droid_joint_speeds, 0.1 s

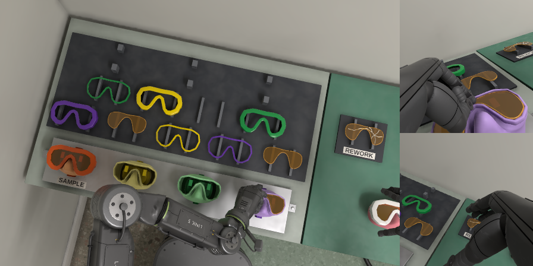R joints 122 83 -103 109 -75 62 -146, 480 -319 293, -1 46 -89, 100 3 0, 81, tips 12 -9 104, 18 87 105, 3 88 106, -10 88 102, -23 85 88. L joints 92 16 -120 119 10 -67 143, 462 -84 77, 24 -51 -83, -96 0 -27, 0, tips 18 -37 67, 15 -40 104, 5 -37 62, -8 -34 55, -19 -33 51. Torso joints 655. Base. Camera 446 114 1146, 14 2 -99, 21 -98 1

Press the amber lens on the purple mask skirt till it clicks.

[0.03, 0.04, 0.02, 0.06, -0.01, 0.03, 0.03, 0.00, 0.000, 0.000, 0.000, 0.000, 0.000, 0.000, 0.000, 0.000, 0.000, 0.000, 0.000, 0.000, 0.000, 0.000, 0.000, 0.32, 0.11, 0.24, 0.28, 0.40, -0.08, -0.18, 1.00, 0.000, 0.000, 0.000, 0.000, 0.000, 0.000, 0.000, 0.000, 0.000, 0.000, 0.000, 0.000, 0.000, 0.000, 0.000, -0.001, 0.000, 0.000, 0.00]
